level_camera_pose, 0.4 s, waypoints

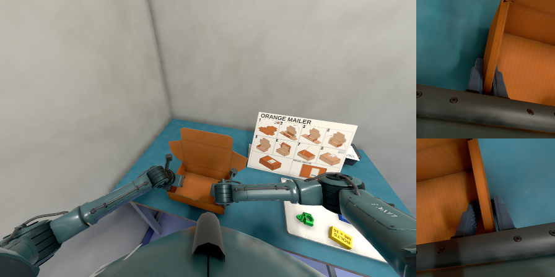R 81 607 309, 15 88 46, 96 -2 -27, 28. L -147 600 371, 13 86 48, 96 0 -27, 10. Base. Head 0 42. Camera 630, 0 67 75, 100 0 0
R520652327515588546596498473028 L463650343513586548596500473010 B500500500 E500500

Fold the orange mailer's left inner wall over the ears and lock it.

R521653327515587546596497473028 L463657342513587547596500474008 E501500
